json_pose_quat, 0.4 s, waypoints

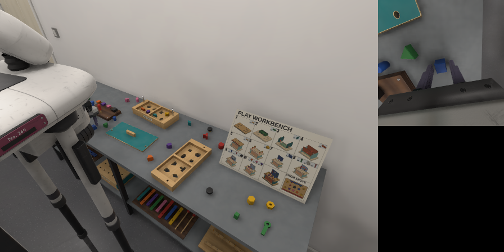R 586 323 849, 0 0 -100, -96 29 0, 39. Base. Camera -196 -659 1651, 74 29 -61, 35 -94 -3
{"arm": {"position": [0.586, 0.323, 0.849], "rotation": [0.002, -0.597, 0.803, 0.000], "gripper": 0.039}, "base": [0.000, 0.000, 0.000]}

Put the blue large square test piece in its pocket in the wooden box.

{"arm": {"position": [0.587, 0.324, 0.849], "gripper": 0.014}, "base": [0.000, 0.000, -0.001]}
